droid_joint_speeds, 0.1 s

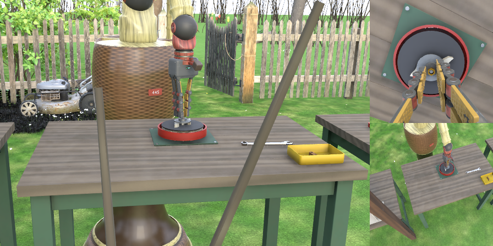R joints 7 17 51 86 0 26 167, 539 -58 92, 0 0 -100, 12 -99 0, 19. Torso joints 384. Base. Camera 1823 -777 455, -84 48 -27, 49 87 2

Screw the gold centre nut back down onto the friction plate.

[-0.01, 0.02, 0.00, -0.01, -0.01, -0.02, -0.33, 0.80, 0.000, 0.000, 0.000, 0.00]
